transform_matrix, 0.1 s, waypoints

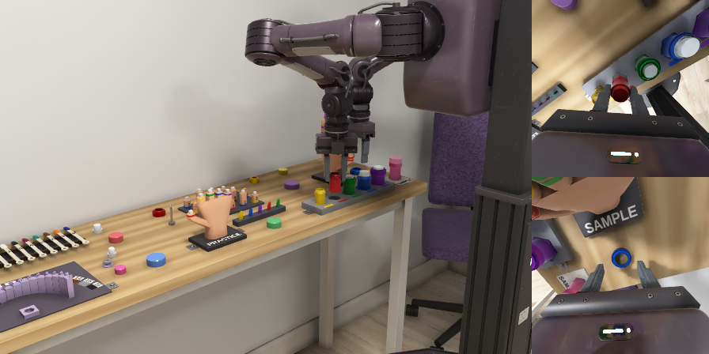R 505 -187 818, -1 0 -100, 97 -23 -1, 60. L 367 75 842, 0 0 -100, -64 -77 0, 34. Base. Camera -686 1259 1364, 71 -63 -31, -66 -75 -1
right matrix: 0.228 0.974 -0.008 0.505 0.974 -0.228 0.003 -0.187 0.001 -0.008 -1.000 0.818; gripper: 0.060
left matrix: 0.765 -0.644 0.002 0.367 -0.644 -0.765 -0.001 0.075 0.002 0.000 -1.000 0.842; gripper: 0.034
base: 0.000 0.000 0.000

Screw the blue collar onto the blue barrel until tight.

right matrix: 0.233 0.972 -0.003 0.506 0.972 -0.233 0.001 -0.189 0.001 -0.003 -1.000 0.804
left matrix: 0.766 -0.643 0.005 0.367 -0.643 -0.766 -0.003 0.075 0.006 -0.001 -1.000 0.842; gripper: 0.030
base: 0.001 0.001 0.000
